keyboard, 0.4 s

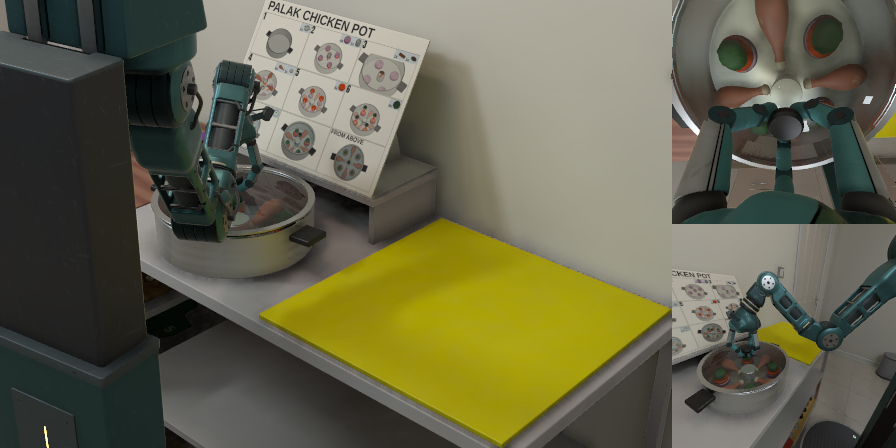R -189 857 1835, 0 100 0, 24 0 -97, 17, tips 0 -17 149, 14 8 149, -14 8 149. Base. Camera 978, 0 46 89, 100 -1 0

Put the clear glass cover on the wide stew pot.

> d1 f6 z6 thumb 0 -22 11 index 25 18 16 middle -24 18 16
